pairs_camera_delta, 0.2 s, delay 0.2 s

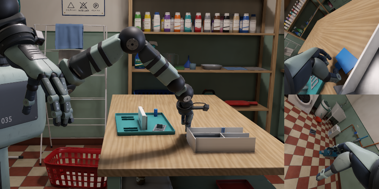R -161 32 555, -1 98 19, 84 11 -53, 81, tips 13 -10 103, 18 89 104, 3 90 105, -11 90 102. L 190 149 1363, 0 98 19, -22 18 -96, 20, tips 13 -17 90, 14 -62 92, 5 -36 62, -8 -34 56. Base. Camera 419, 1 -98 -19

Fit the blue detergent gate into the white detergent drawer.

R: position x=+0 y=+0 z=+0 | L: position x=+0 y=+22 z=+3 rotation rx=+0.0 ry=+0.5 rz=+0.2 grip=+1 thumb thumb_x=+0 thumb_y=+0 thumb_z=+0 index index_x=+0 index_y=+0 index_z=+0 middle middle_x=+0 middle_y=+0 middle_z=+0 ring ring_x=+0 ring_y=+0 ring_z=+0 | base forward=+0 left=+0 turn_left=+0.0
